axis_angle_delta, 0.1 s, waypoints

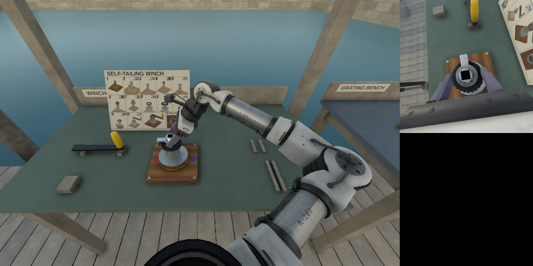R 693 54 153, 4 57 -82, 100 -7 0, 64. Base. Camera 253 -8 571, 73 -7 -68, -10 -99 0

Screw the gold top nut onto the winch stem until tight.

position: 0.2 -0.4 0.6; rotation: -0.91 0.39 -0.15 0.1
base: 0.0 0.0 0.0
